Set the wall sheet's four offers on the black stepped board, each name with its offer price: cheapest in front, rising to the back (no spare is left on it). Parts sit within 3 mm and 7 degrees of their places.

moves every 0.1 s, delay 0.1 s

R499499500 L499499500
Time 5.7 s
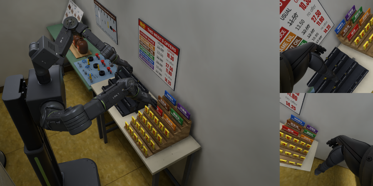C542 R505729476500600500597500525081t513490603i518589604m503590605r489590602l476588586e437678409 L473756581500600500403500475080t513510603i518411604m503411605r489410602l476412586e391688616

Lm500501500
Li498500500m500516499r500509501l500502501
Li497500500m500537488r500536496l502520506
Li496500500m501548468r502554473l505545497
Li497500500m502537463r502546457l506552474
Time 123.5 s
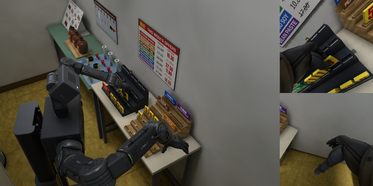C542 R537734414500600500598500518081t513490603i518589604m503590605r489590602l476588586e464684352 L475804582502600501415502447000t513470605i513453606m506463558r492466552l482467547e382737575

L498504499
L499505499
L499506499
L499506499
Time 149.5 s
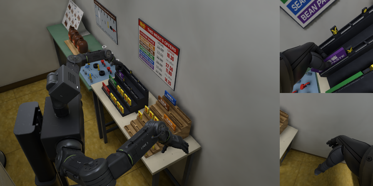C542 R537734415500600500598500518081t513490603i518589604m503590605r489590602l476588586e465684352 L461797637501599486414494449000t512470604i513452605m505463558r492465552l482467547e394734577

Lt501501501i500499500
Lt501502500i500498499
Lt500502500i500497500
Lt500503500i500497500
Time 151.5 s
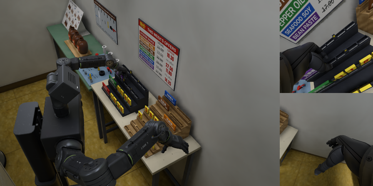C542 R537734415500600500598500518081t513490603i518589604m503590605r489590602l476588586e465684352 L470788605501600491414496449010t513477604i513445605m505464562r492466555l482467550e379736573

L521512423e510500503
L521512423501501500500
L521511424
L521511425501500499500
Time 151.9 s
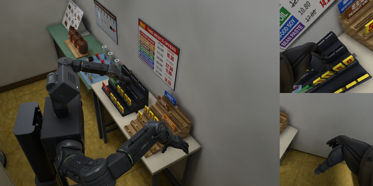C542 R537734415500600500598500518081t513490603i518589604m503590605r489590602l476588586e465684352 L477792581500600493414497449010t513477604i513445605m505464562r492466555l482467550e381736574

L521511425501500499500
L521511425501500499500
L521511425501500500500
L520511425501500500500
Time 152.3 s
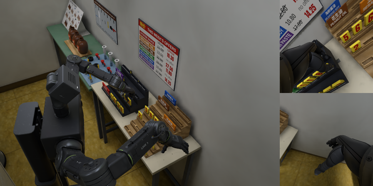C542 R537734414500600500598500518081t513490603i518589604m503590605r489590602l476588586e465684352 L484796558500600495414498449010t513477604i513445605m505464562r492466555l482467550e393733577

L520511425501500500500e581492497
L520511425502500500500e586493490
L521511426e590496481
L521511426e590500471
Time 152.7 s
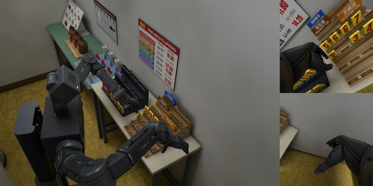C542 R537734414500600500598500518081t513490603i518589604m503590605r489590602l476588586e465684352 L491800535500600497414499449010t513477604i513445605m505464562r492466555l482467550e417731577

L520511425501500500500e587502461
Re501500500 L520511425501501500500e587495450
L520511425502501500500e586486437
L520511426e579482428
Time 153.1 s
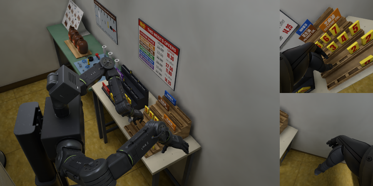C542 R537734414500600500598500518081t513490603i518589604m503590605r489590602l476588586e464684352 L497804511500600499414499449010t513477604i513445605m505464562r492466555l482467550e445731566

L520511428e569478422
L518511431501500499500e558478417
L516513440e545481421
L513514451e531491436
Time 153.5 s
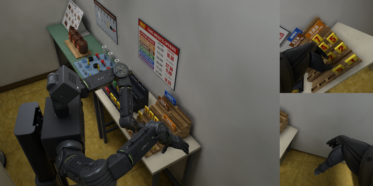C542 R537734414500600500598500518081t513490603i518589604m503590605r489590602l476588586e464684352 L504808489500600500414500449010t513477604i513445605m505464562r492466555l482467550e469725543

L509515466e519501455
L505515479
L502512489
L500509495
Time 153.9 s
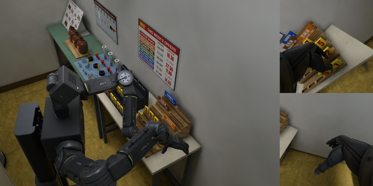C542 R537735414500600500598500518081t513490603i518589604m503590605r489590602l476588586e464684352 L507813477500600501414501449010t513477604i513445605m505464562r492466555l482467550e477723525

hold
hold
hold
hold
L499500501
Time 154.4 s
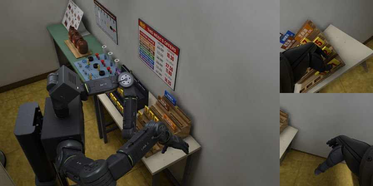C542 R537734414500600500598500518081t513490603i518589604m503590605r489590602l476588586e464684352 L508815477500600501414501449010t513477604i513445605m505464562r492466555l482467550e478725524

hold
L499500502
L498501503
hold
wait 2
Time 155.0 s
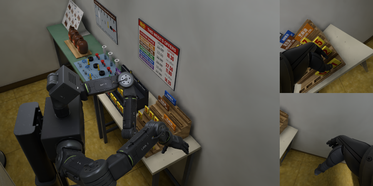C542 R537734414500600500598500518081t513490603i518589604m503590605r489590602l476588586e464684352 L507815477500600500414501449010t513477604i513445605m505464562r492466555l482467550e478725524

hold
L499504501
L499509501
L499514501
L499516501t500498500i500502500
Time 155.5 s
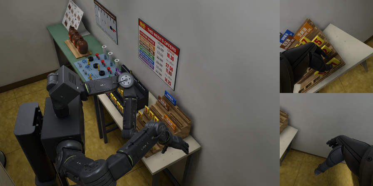C542 R537734414500600500598500518081t513490603i518589604m503590605r489590602l476588586e464684352 L507817477500600501414501449010t513477604i513445605m505464562r492466555l482467550e478726524

L499515500t500495500i501504500
L499513500
Lt500496500i501504500
L498505501t500496500i500504500
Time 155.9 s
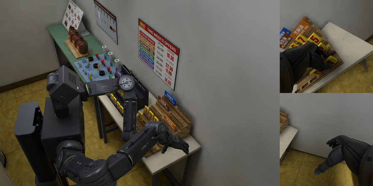C542 R537734414500600500598500518081t513490603i518589604m503590605r489590602l476588586e464684352 L507822477500600501414500449004t513473604i513448605m505464562r492466555l482467550e478730523

L499502501t500496500i500504500
Lt500496500i500504500
Lt499496500i500505500
Lt500497499i500503499l500500499
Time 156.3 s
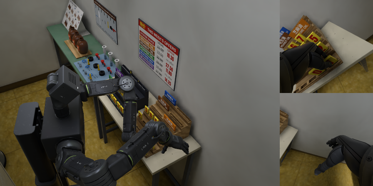C542 R537734414500600500598500518081t513490603i518589604m503590605r489590602l476588586e464684352 L507822477500600500414501449000t513470605i513451606m505464562r492466555l482467550e478731523

Lm500500498r500500498l500500498
hold
L499498501m500500497r500500497l501500498
L499492500e500491500
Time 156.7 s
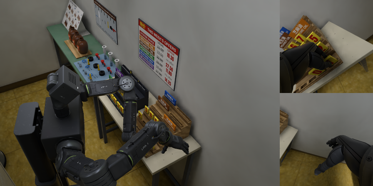C542 R537734414500600500598500518081t513490603i518589604m503590605r489590602l476588586e464684352 L507823477500600500414501449000t513469604i513452605m505463561r492466554l482467549e478731523

L498484501
L498471502
L497459504e495468508
L496447511e490450510
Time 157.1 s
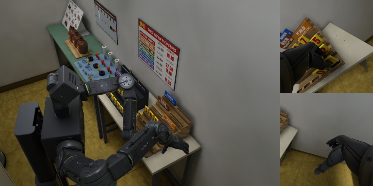C542 R537734414500600500598500518081t513490603i518589604m503590605r489590602l476588586e464684352 L507817478500600500414501449000t513469604i513452605m505463559r492466552l482467547e478728524

L494440520500499500500e483442517
L491439532e474444530
L488443543e465451542
L485452554e457461551
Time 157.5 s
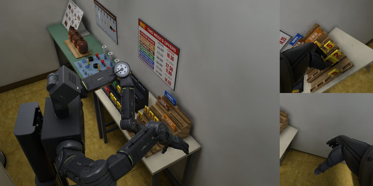C542 R537735414500600500598500518081t513490603i518589604m503590605r489590602l476588586e464684352 L506799484501600500414501449000t513469604i513452605m505463559r492466552l482467547e473712529

L483461562e450471556
L482471567e444486562
L481479571501499500500
L480486573
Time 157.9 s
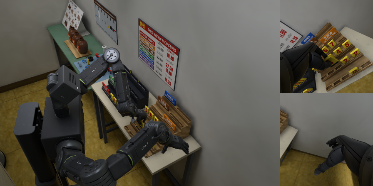C542 R537734414500600500598500518081t513490603i518589604m503590605r489590602l476588586e464684352 L501787503501600500414501449000t513469604i513452605m505463559r492466552l482467547e459701547

L480492573e427524561
L480497572e421543559
L480500573e415556552
L480502574e413561540
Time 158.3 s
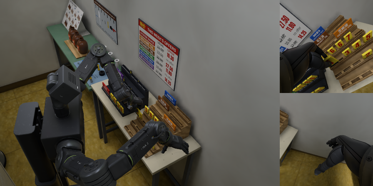C542 R537734414500600500598500518081t513490603i518589604m503590605r489590602l476588586e464684352 L496784526501600500414501448000t513469604i513452605m505463559r492466552l482467547e436706567

L480502574501499499500e414559527
L479503574e420552515
L479502575
L479502575
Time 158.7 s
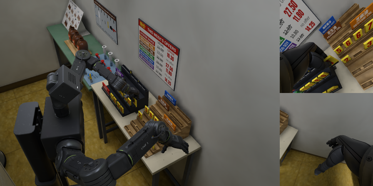C542 R537734414500600500598500518081t513490603i518589604m503590605r489590602l476588586e465684352 L490785549502600500415501448000t513469604i513452605m505463559r492466552l482467547e409725578

L480502574
L480502574
L480502574
L480502573
